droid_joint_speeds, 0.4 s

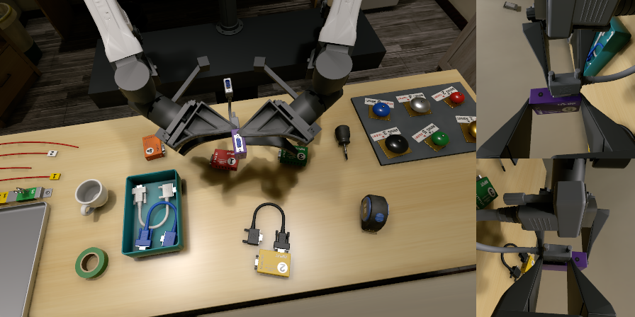R joints 17 14 139 -48 58 97, 443 -49 183, 63 74 -21, 33 -1 94, 33. L joints 25 25 123 -45 58 100, 466 -28 188, 53 -83 -19, -34 0 -94, 64. Camera 746 -53 609, -48 2 -87, 14 99 -6

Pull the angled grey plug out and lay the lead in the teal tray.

[0.00, 0.00, 0.00, 0.00, 0.00, 0.00, 0.70, 0.00, 0.00, 0.00, 0.00, 0.00, 0.00, 0.28]
